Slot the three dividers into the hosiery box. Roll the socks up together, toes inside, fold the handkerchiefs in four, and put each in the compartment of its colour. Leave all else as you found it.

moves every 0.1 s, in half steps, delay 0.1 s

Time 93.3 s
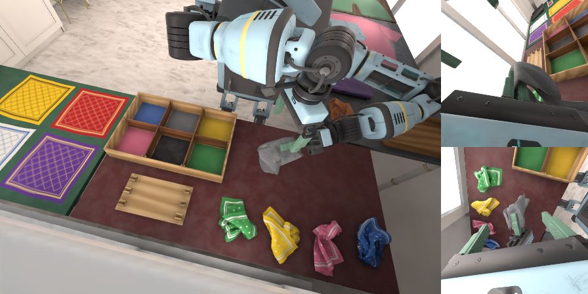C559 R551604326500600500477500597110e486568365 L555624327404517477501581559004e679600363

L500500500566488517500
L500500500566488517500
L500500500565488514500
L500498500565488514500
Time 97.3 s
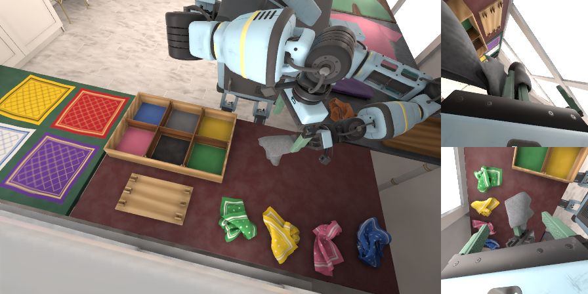C559 R551604326500600500477500597110e486568365 L555624327404517477503427432004e679601364

L500498500565488514500
L500498500566488517500
L500500500566488517500
L500500500566488517500
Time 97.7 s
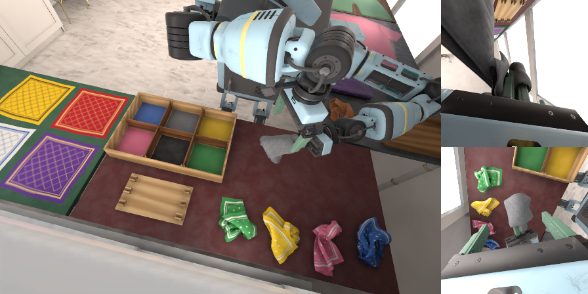C559 R551604326500600500477500597110e486568365 L555624327404517477517470406004e679601364

L500500500564488516500
L500500500565488514500
L500500500565488514500
L500500500564488516500
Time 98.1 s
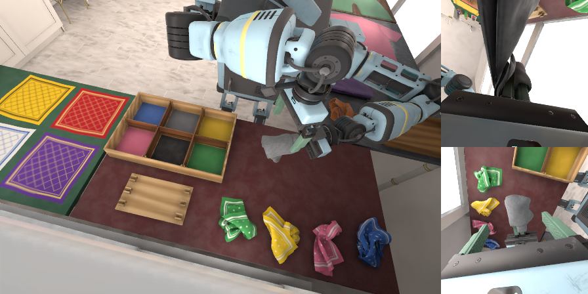C559 R551604326500600500477500597110e486568365 L555624327404517477526521406004e679601364

L501500498566488517500
L501500498566488517500
L498500499564488516500
L500500500564488516500
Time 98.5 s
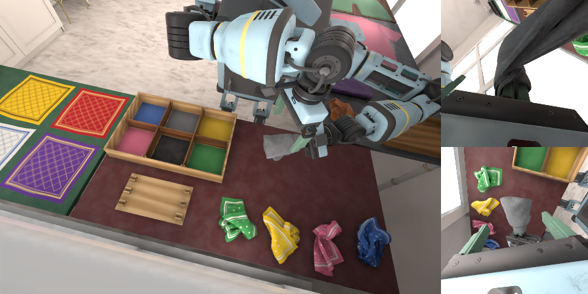C559 R551604326500600500477500597110e486568365 L555624327404517477528567431004e679601364

L500500500566488517500
L500500500567488515500
L500500500565488514500
L500500500564488516500
